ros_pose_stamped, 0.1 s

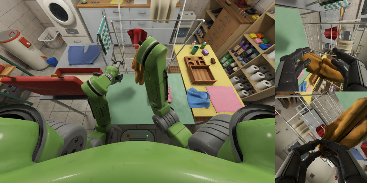R 535 -50 1279, 86 -3 -51, -39 60 -70, 0, tips 19 -9 145, 18 4 143, -18 8 144, -18 -7 145. L 482 116 1163, 84 -19 -52, 51 -11 86, 59, tips 18 38 147, 18 -37 147, -18 -38 147, -18 37 147. Base. Head 0 62. Camera 96 0 1600, 47 0 -88, 0 -100 0
right_pose: {position: {x: 0.5347, y: -0.0500, z: 1.2786}, orientation: {x: -0.382, y: 0.781, z: -0.233, w: 0.436}}
right_gripper: {position: 0.0000}
right_thumb: {thumb_x: 0.0186, thumb_y: -0.0094, thumb_z: 0.1453}
right_index: {index_x: 0.0184, index_y: 0.0043, index_z: 0.1432}
right_middle: {middle_x: -0.0184, middle_y: 0.0081, middle_z: 0.1440}
right_ring: {ring_x: -0.0184, ring_y: -0.0074, ring_z: 0.1453}
left_pose: {position: {x: 0.4817, y: 0.1158, z: 1.1634}, orientation: {x: 0.678, y: 0.547, z: 0.306, w: 0.385}}
left_gripper: {position: 0.0592}
left_thumb: {thumb_x: 0.0184, thumb_y: 0.0378, thumb_z: 0.1469}
left_index: {index_x: 0.0184, index_y: -0.0374, index_z: 0.1469}
left_middle: {middle_x: -0.0184, middle_y: -0.0376, middle_z: 0.1468}
left_ring: {ring_x: -0.0184, ring_y: 0.0375, ring_z: 0.1468}
base: {forward: 0.0000, left: 0.0000, turn_left: 0.000}
head: {pan: 0.001, tilt: 1.083}

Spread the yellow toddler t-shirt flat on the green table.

right_pose: {position: {x: 0.5450, y: -0.0425, z: 1.2777}, orientation: {x: -0.336, y: 0.805, z: -0.203, w: 0.444}}
right_thumb: {thumb_x: 0.0185, thumb_y: 0.0128, thumb_z: 0.1323}
right_index: {index_x: 0.0184, index_y: -0.0235, index_z: 0.1251}
right_middle: {middle_x: -0.0184, middle_y: -0.0218, middle_z: 0.1255}
right_ring: {ring_x: -0.0184, ring_y: 0.0240, ring_z: 0.1254}
left_pose: {position: {x: 0.4842, y: 0.1098, z: 1.1590}, orientation: {x: 0.628, y: 0.590, z: 0.273, w: 0.427}}
left_gripper: {position: 0.0596}
left_thumb: {thumb_x: 0.0184, thumb_y: 0.0380, thumb_z: 0.1469}
left_index: {index_x: 0.0184, index_y: -0.0377, index_z: 0.1470}
left_ring: {ring_x: -0.0184, ring_y: 0.0378, ring_z: 0.1469}
base: {forward: 0.0001, left: -0.0001, turn_left: 0.000}
